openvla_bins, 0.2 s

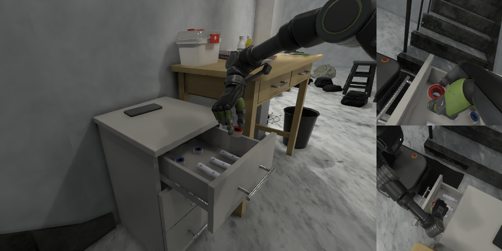R 140 7 578, 27 96 11, -77 28 -58, 18, tips 17 29 113, 17 77 113, 7 50 65, -12 47 58, -26 45 53. Camera 876, -3 -91 -41

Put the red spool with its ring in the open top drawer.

131 138 130 129 115 121 13 127 125 129 127 132 128 128 128 130 128 128 129 128 128 128
